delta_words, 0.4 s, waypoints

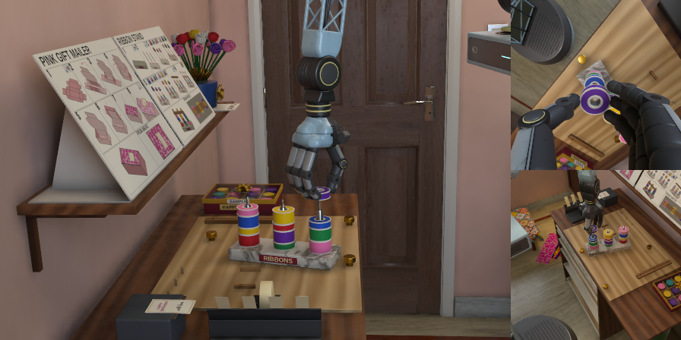R 132 475 1648, -2 100 -1, -84 -3 -55, 50, tips 0 -39 176, 30 27 178, 0 34 179, -30 27 178. Camera 680, -1 25 97, 100 4 0

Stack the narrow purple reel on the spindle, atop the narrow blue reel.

R down 17 tipleft 1 close 15t500503499i500501500m500493498r500501500
